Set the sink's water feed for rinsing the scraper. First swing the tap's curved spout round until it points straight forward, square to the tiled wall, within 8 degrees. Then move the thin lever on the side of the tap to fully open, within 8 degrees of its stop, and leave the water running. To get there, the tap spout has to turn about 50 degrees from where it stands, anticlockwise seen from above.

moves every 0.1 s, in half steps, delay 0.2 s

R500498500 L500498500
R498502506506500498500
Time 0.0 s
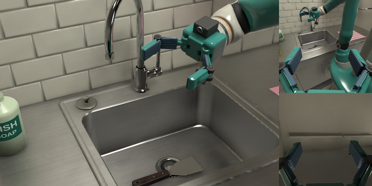C533 R511580393430511430571518432096e591544381 L550567285503513599600502497096e616553250

R492506514514498492500
R486510522524496488500
R480516528530496486500
R480518530532496484500
R480516532534496484500
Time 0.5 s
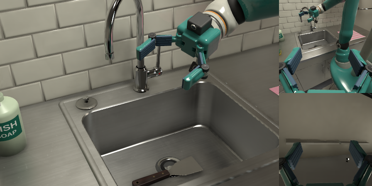C533 R509582396433525431574522436096e591544383 L550567285502513599600502497096e616553250

R482516534534496484500
R482518534534496484500
R482518534534496484500
R482516532534496484500
R484516534534496484500
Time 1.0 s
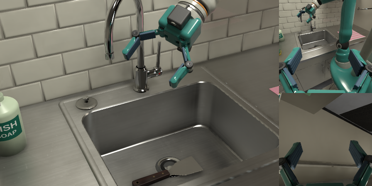C533 R503587405442556441581528448096e589545390 L550567285502513599600502497096e616553250

R484516534534496484500
R484516536534496484500
R484516536532496484500
R486516536532496484500
R486516536534496484500
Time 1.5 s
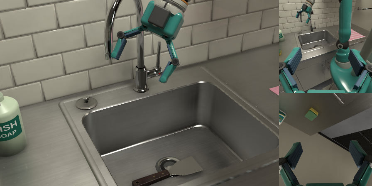C533 R499592415455580460587529461096e584546396 L550567285502513599600502497096e616553250

R486514536534496484500
R486514536534496484500
R486516538534494484500
R486516538534494484500
R488514538534496484500
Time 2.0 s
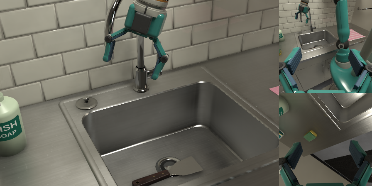C533 R495597425471595486593525474096e577549401 L550567285502513599600502497096e616553250

R490514538534496484500
R488514540534496484500
R488514540534496484500
R488514540534496484500
R490514540534494484500
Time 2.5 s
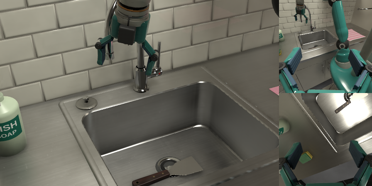C533 R491602436486598516598516485096e568551403 L550567285502513599600502497096e616553250

R490514540534494484500
R490512540534496484500
R492510536530496486500
R494508530526496488500
R496504518518498492500
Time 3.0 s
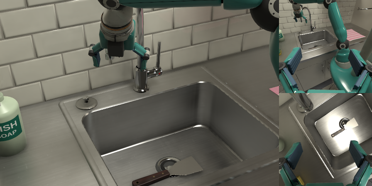C533 R488606448501588548600503493096e558555403 L549567285502513599600502497096e616553250

R500500508
R502498502
hold
hold
R500498500
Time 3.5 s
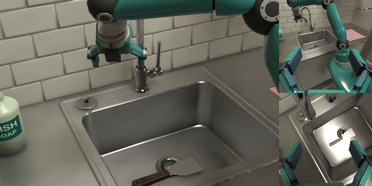C533 R488607450503584555600500494096e556556403 L550567285503513599600502497096e616553250

hold
hold
R502496500
hold
hold
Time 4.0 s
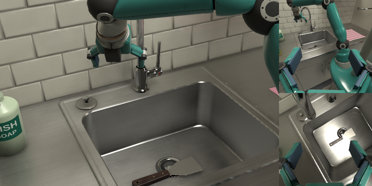C533 R488607450503584555600500494096e556556403 L549567285503513599600502497096e616553250

R498498504500500500484
R488500518
R478502532
R472502548
R472500560500498500473
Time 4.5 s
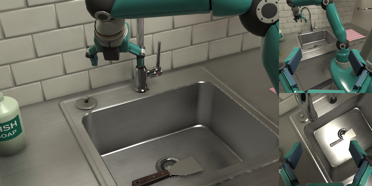C533 R486607452503584554600500494093e555557404 L550567285502513599600502497096e616553250

R480500562
R488500558502498502471
R496498544
R500496532500500500462
R500496520
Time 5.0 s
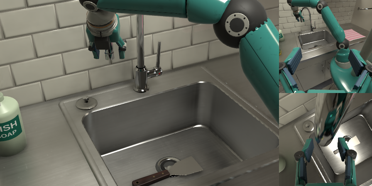C533 R480608468503584554600500495047e546564409 L549567285502513599600502497096e616553250

R500498510
hold
hold
R516496496500490500500
R532496488500478500500
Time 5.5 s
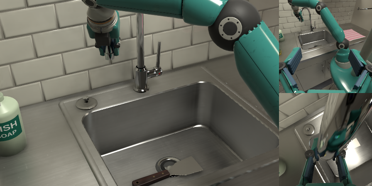C533 R480608471503584554600500495022e544567410 L549567285503513599600502497096e616553250

R548496484500470500504
R558496484500468500500
R560496488500466500500
R560496492500464498500
R560496496500464498500
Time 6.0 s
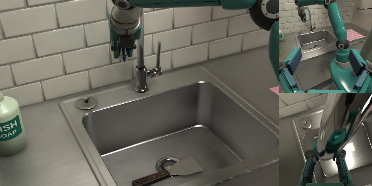C533 R492608467487584553597500523022e565553406 L549567285503513599600502497096e616553250

R560496500500466498500
R560496504500466498500
R560498508498464498500
R560498512500464500500
R558498516500466500500
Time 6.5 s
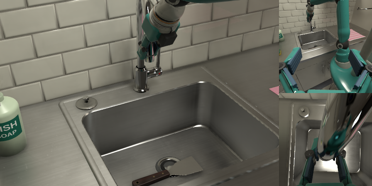C533 R508608467470584545583500555022e582547398 L550567285503513599600502497096e616553250

R546498516500472498500
R534498512502478498500
R518496506502488498500
hold
hold
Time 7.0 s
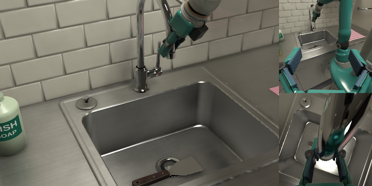C533 R519608471460584537568500573022e584546392 L549567285503513599600502497096e616553250

hold
R502496500500500500528
hold
hold
R500498500
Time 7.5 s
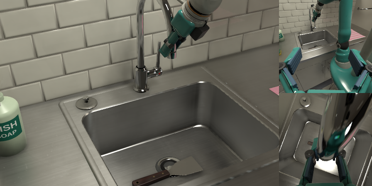C533 R519608471461584537568500573027e584546392 L549567285503513599600502497096e616553250

hold
hold
R510498492
R526500480498502498500
R548502474496504498500
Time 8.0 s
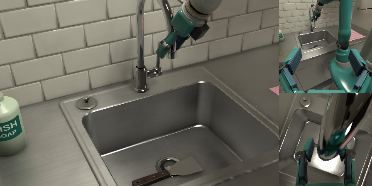C533 R519608471461584537568500573050e584546392 L549567285503513599600502497096e616553250

R568506474494506498500
R572514500492508496500
R560526540490508496500
R534534572490508496500
R506534590490508496500
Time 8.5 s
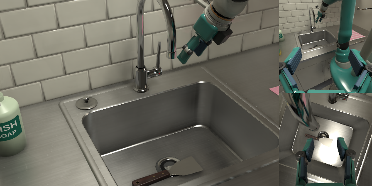C533 R534610467464587535572502570050e586544384 L550567285503513599600502497096e616553250

R484530592492508496500
R470530590496506496500
R460528588498506498492
R454528586496506498500
R450528584496504498486
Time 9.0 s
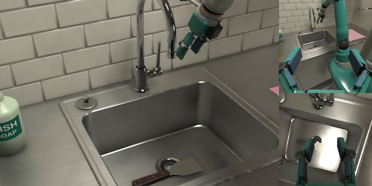C533 R533620491469590530576505565050e576550405 L550567285502513599600502497096e616553250

R448530582498504498500
R450530574498504500492
R454526564498504500500
R462520550498504500500
R472516536
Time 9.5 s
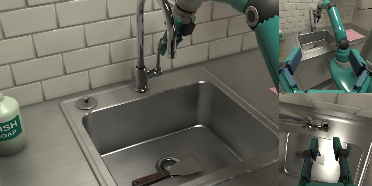C533 R520628513472592527579506561032e565568429 L550567285502513599600502497096e616553250

R484510524500502500476
R492502514
R496498506
R498498502
hold
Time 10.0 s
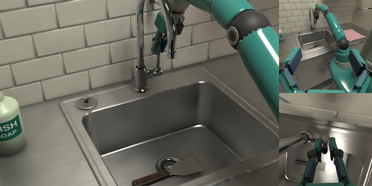C533 R514632520473593526580507560011e560583440 L550567285502513599600502497096e616553250

hold
R504498494506500500496
R510498484510498500500
R516500472510498500500
R520504462512498498500
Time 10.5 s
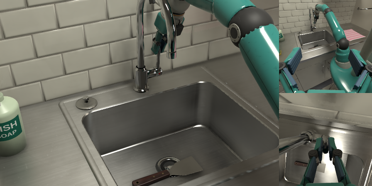C533 R514631520472591530580505560011e560581438 L549567285503513599600502497096e616553250

R522508460514500498500
R520512462512500498500
R520514468510500498500
R518514472508500496500
R516512478506502496500
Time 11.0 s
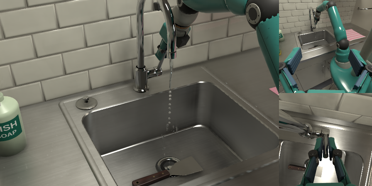C533 R518633512472586542580497560011e565566426 L549567285503513599600502497096e616553250

R512510482502500498500
hold
R508502490498500498500
R508502492
hold
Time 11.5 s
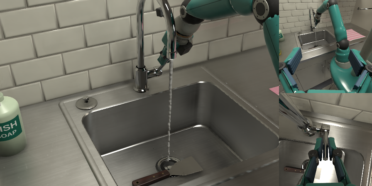C533 R519635509472584547580493560011e566562422 L549567285503513599600502497096e616553250

hold
R504498496498500498500
R502498500500500500522
R500496500
hold
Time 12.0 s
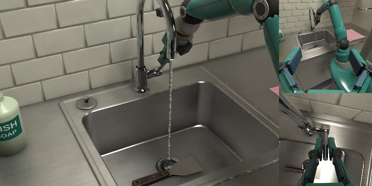C533 R519635509472584547580493560011e566562422 L549567285503513599600502497096e616553250

hold
R502498500
hold
R502496498500500500511
R510482490496502500500
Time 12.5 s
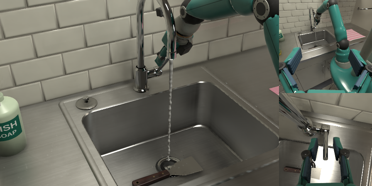C533 R519635509472584547580493560033e566562422 L550567285503513599600502497096e616553250

R520464480492506498517
R536450468488508496500
R548442458486508496520
R556444452484510498500
R562450452486510496500
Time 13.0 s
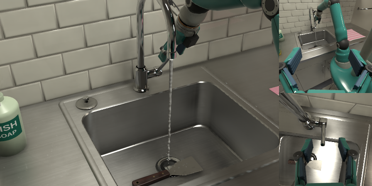C533 R525627504476587543582495557057e569558418 L549567285503513599600502497096e616553250

R560456454488508496500
R558464458488506498500
R548472466490504498500
R534480474494504498500
R518490486496502498500
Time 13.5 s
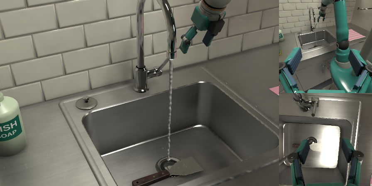C533 R541615491480592534586500551070e576551405 L550567285503513599600502497096e616553250

hold
hold
hold
hold
hold
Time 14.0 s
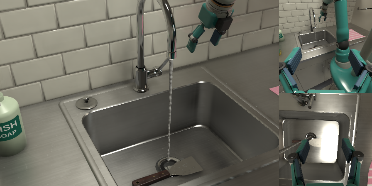C533 R544614489481593532587500550070e577549402 L550567285503513599600502497096e616553250

hold
hold
hold
hold
hold
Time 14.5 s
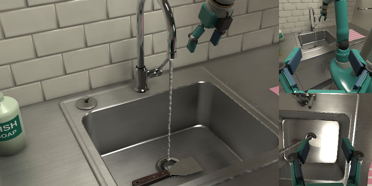C533 R544614489481593532587500550070e577549402 L550567285503513599600502497096e616553250

hold
hold
hold
hold
hold
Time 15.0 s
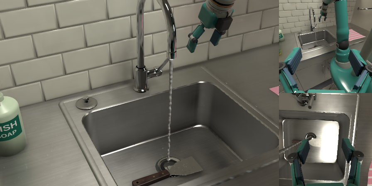C533 R544614489481593532587500550070e577549402 L550567285503513599600502497096e616553250

hold
hold
hold
hold
hold
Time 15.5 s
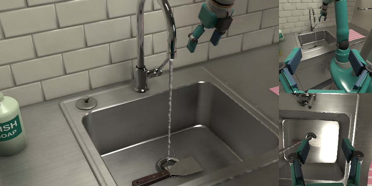C533 R544614489481593532587500550070e577549402 L550567285503513599600502497096e616553250

done
